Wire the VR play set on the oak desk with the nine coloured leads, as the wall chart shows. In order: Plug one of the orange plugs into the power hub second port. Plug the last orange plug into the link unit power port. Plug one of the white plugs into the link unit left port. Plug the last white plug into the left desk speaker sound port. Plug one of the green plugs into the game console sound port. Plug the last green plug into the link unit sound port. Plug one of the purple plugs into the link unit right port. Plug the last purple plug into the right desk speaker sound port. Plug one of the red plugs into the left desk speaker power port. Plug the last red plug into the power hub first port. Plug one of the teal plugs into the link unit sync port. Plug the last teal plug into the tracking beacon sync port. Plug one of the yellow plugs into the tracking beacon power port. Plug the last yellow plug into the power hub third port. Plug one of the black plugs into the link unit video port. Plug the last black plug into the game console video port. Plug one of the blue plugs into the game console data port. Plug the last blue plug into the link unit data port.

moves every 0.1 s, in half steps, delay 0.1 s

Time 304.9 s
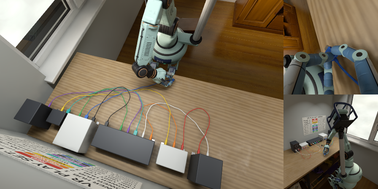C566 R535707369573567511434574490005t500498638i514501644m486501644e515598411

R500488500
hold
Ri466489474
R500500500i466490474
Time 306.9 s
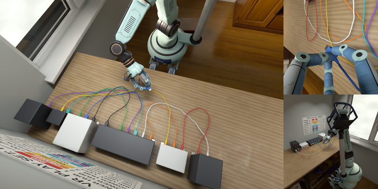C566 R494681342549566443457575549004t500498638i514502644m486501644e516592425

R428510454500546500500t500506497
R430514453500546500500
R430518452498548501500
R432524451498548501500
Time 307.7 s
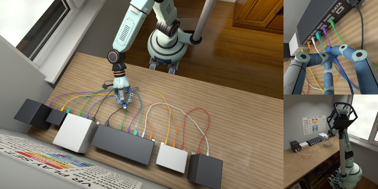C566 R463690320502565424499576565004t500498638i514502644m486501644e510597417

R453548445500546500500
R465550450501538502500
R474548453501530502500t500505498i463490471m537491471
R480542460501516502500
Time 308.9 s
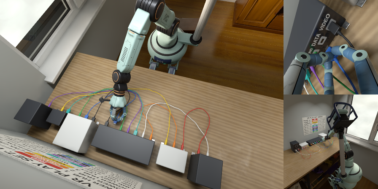C566 R452705303479563425518577561004t500498639i514502644m486502644e504608402

R494504479
R493502481
R494500487
R497498488t500503499i463491471
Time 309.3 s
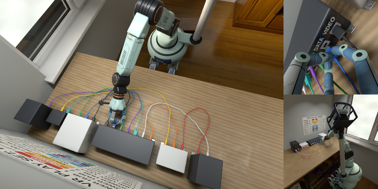C566 R451706299479562424516579560004t500498638i514502644m486501644e502610400

R497498490m538491470
R498500492i463491470m537491470
Ri463491471m537491471
R498502494t500502499
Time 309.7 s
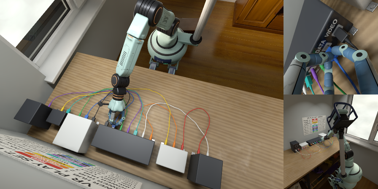C566 R450706298479562424516579560004t500498638i514502644m486502644e502611399

hold
hold
R498500492500498500500
R497500488502498499500t500502500
R496500487503498497500
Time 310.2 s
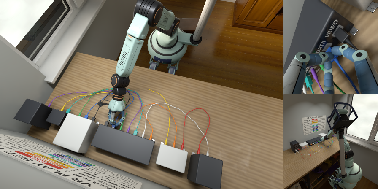C566 R450705298479562425516578560004t500498638i514502644m486502644e502611399

R496502485503496497500t500501500m537492471
R495502483
R495502483
R498502486t500510493i468486475m533487475
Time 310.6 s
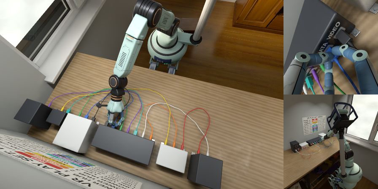C566 R450705297481564425516577562004t500498639i514503644m486502644e501612399

hold
hold
hold
R498502494t500504497i482492489m518493489
R500502500t500499500i499500500m501500500
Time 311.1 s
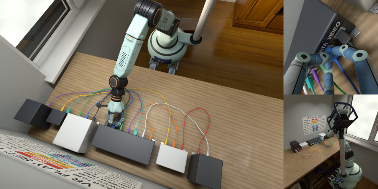C566 R450705297481564426516577562004t500499638i514503644m486502644e502612399

R502500501t500498500i502501500m499501500
R503498503t500496501i503502500m497502500
R502496506t500490503i504504500m496505500
R503490512t500487506i504507501m496507501
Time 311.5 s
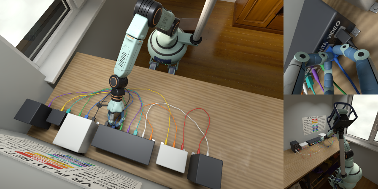C566 R450705297481564425516577562011t500495639i517504645m483503645e502611399

R507480523t500487506i502506502m498506502
R512468534t500490504m499504501
R515454546t500494503
R518446555t500496501m500502500
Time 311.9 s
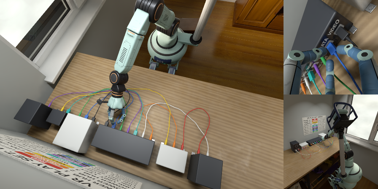C566 R452700303481563425516577561027t500480645i520511647m480510646e505605406

R520440563t500498501
R522434571t500493501i505503500m495504501
R525434574t500484501i513508500m487508501
R524436576t500486500m488507500
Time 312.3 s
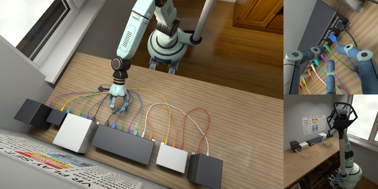C566 R456686317481563425516578561035t500474647i522512647m478513647e515594420

R522444569
R520454561
R516470549t500499500
R513486538
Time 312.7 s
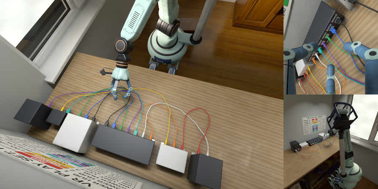C566 R461674332481563425516578561059t500463647i533519647m468519646e524588433

R507496523
hold
R500500500
hold
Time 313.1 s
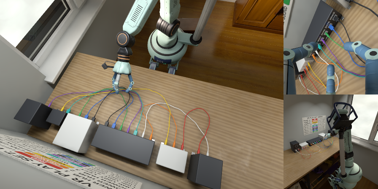C566 R462673336481564425516577562059t500462647i533519647m467519646e526587435

hold
hold
hold
hold
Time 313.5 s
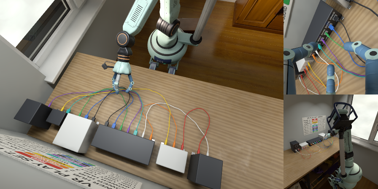C566 R462673336481564425516577562059t500462647i533519647m467519646e526587435

hold
hold
hold
hold
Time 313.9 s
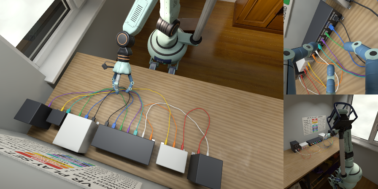C566 R462673336481564425516577562059t500462647i533519647m467519646e526587435

done
